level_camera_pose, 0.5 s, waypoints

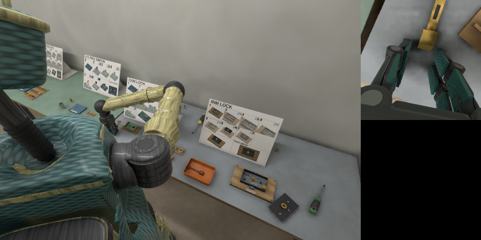R -514 958 860, -1 100 0, 99 1 -17, 38. Base. Camera 976, -2 71 71, 100 3 0
R371739465499600500599501483038 B500500500

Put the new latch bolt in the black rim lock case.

R371739465500600500599500483010
